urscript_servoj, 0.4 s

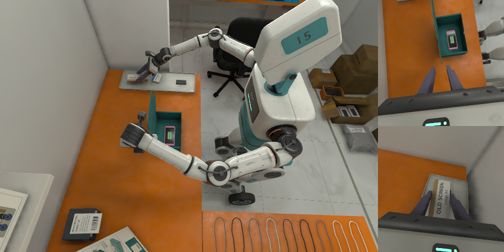R joints 89 47 -109 60 -95 27 19, 746 -400 809, 72 4 -70, 6 -100 0, 59. L joints 94 25 -67 47 -86 103 -64, 609 191 978, 0 -33 -94, -100 0 0, 36. Torso joints 267. Base. Camera 461 603 1793, -4 -54 -84, -100 -1 5
servoj([1.5464, 0.8119, -1.9102, 1.0537, -1.6594, 0.4704, 0.3359]) # right
rq_move(138) # right
servoj([1.6418, 0.4374, -1.1615, 0.8238, -1.5055, 1.8019, -1.1191]) # left
rq_move(183) # left
set_torso([0.267])
set_base([0.000, 0.000, 0.0000])

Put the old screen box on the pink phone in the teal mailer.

servoj([1.6205, 1.0290, -1.8998, 1.4957, -1.6910, 0.4942, 0.2286]) # right
rq_move(142) # right
servoj([1.6420, 0.4377, -1.1613, 0.8248, -1.5054, 1.8018, -1.1187]) # left
set_base([0.000, 0.000, -0.0005])
